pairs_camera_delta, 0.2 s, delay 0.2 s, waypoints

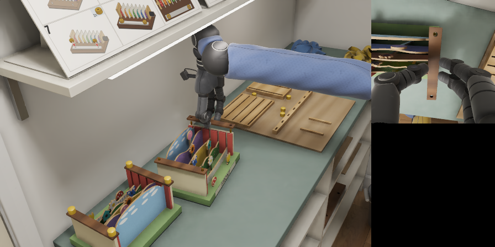R 75 -14 1231, 7 85 53, 46 -50 74, 17, tips 0 -20 176, 15 20 178, -15 20 178. Base. Camera 1595, -7 -85 -52

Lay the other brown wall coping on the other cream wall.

position x=+1 y=+9 z=+5 grip=-15 thumb thumb_x=+0 thumb_y=+9 thumb_z=-3 index index_x=+0 index_y=-7 index_z=-2 middle middle_x=+0 middle_y=-6 middle_z=-2 | base forward=+0 left=+0 turn_left=+0.0
